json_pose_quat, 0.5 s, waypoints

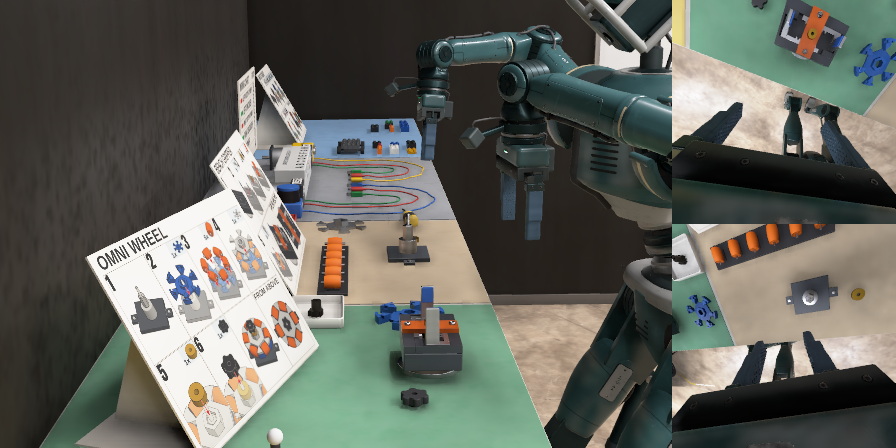R 350 -348 1081, 11 20 -97, -10 -97 -22, 52. L 339 259 1088, 0 0 -100, 0 -100 0, 110. Base. Camera 778 1640 1454, -11 -96 -25, -99 12 -2
{"right": {"position": [0.350, -0.348, 1.081], "rotation": [0.106, -0.991, 0.058, -0.051], "gripper": 0.052}, "left": {"position": [0.339, 0.259, 1.088], "rotation": [0.001, 1.000, 0.001, 0.000], "gripper": 0.110}, "base": [0.000, 0.000, 0.000]}

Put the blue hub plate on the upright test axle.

{"right": {"position": [0.432, -0.234, 1.017], "rotation": [0.359, -0.926, 0.114, -0.014]}}
